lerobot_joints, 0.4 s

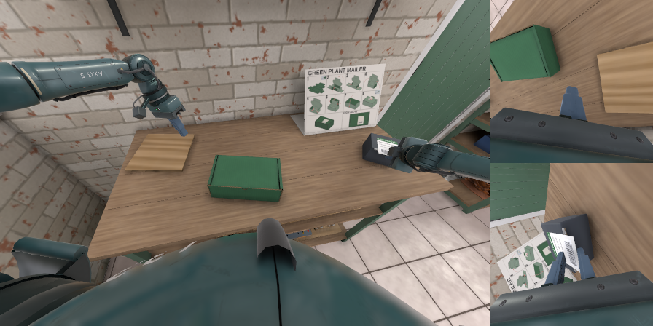R joints 88 60 -120 75 -145 26 -9, 633 -493 86, 75 -22 -63, -60 20 -78, 24. L joints 104 51 -112 79 -64 73 0, 537 286 181, 2 -30 -96, 37 89 -27, 0. Torso joints 455. Base. Head 8 48. Camera 108 11 532, 66 9 -74, 13 -99 0
{"right_j1.pos": 88.4, "right_j2.pos": 60.1, "right_j3.pos": -119.8, "right_j4.pos": 75.5, "right_j5.pos": -144.8, "right_j6.pos": 25.8, "right_j7.pos": -8.8, "right_grip.pos": 22, "left_j1.pos": 103.9, "left_j2.pos": 50.9, "left_j3.pos": -111.9, "left_j4.pos": 78.9, "left_j5.pos": -63.6, "left_j6.pos": 72.9, "left_j7.pos": 0.4, "left_grip.pos": 0, "t1.pos": 455.3, "forward.pos": 0.0, "left.pos": 0.0, "turn_left.pos": 0.0, "pan.pos": 7.7, "tilt.pos": 47.9}

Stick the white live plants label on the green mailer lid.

{"right_j1.pos": 90.7, "right_j2.pos": 61.5, "right_j3.pos": -120.1, "right_j4.pos": 77.5, "right_j5.pos": -143.1, "right_j6.pos": 26.9, "right_j7.pos": -11.0, "right_grip.pos": 0, "left_j1.pos": 104.0, "left_j2.pos": 51.0, "left_j3.pos": -111.9, "left_j4.pos": 79.1, "left_j5.pos": -63.6, "left_j6.pos": 72.9, "left_j7.pos": 0.5, "left_grip.pos": 0, "t1.pos": 455.2, "forward.pos": 0.1, "left.pos": -0.1, "turn_left.pos": 0.0, "pan.pos": 7.8, "tilt.pos": 47.9}
